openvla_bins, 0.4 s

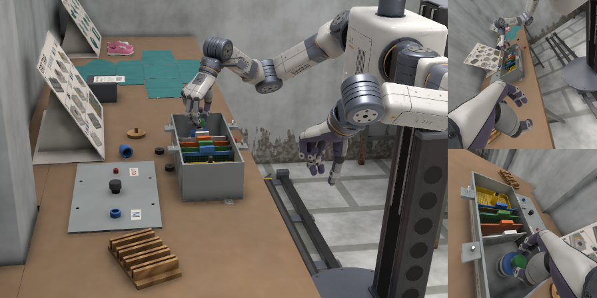R -73 -87 1787, -3 91 40, -59 31 -75, 23, tips 15 25 124, 24 63 125, 5 64 125, -10 42 56, -21 41 51. L 207 49 1224, -3 92 40, 43 38 -82, 35, tips 15 -22 125, 24 -71 125, 6 -72 126, -10 -40 66, -21 -39 59. Base. Camera 752, 3 -92 -40

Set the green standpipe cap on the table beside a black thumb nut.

127 134 129 125 126 133 23 128 128 128 128 128 128 128 128 128 128 128 128 128 128 128 128 128 128 128 128 128 92 128 128 128 128 128 128 128 128 128 128 128 128 128 128 128 128 128 128
